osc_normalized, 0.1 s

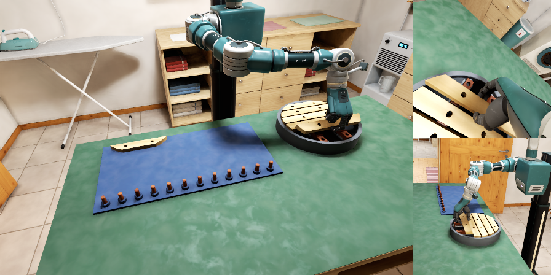R 535 218 85, -29 0 -96, 96 0 -29, 31, tips 15 23 124, 23 68 126, 6 69 125, -10 42 56, -22 42 51. Base. Camera 1127 -379 586, -78 17 -61, 24 97 -4

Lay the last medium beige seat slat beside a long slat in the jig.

[-0.002, -0.004, -0.023, 0.018, 0.012, -0.014, 0.67, 0.000, 0.000, 0.000, 0.000, 0.000, 0.000, 0.000, 0.000, 0.000, 0.000, 0.000, 0.000, 0.000, 0.000, 0.000, 0.000, 0.000, 0.000]
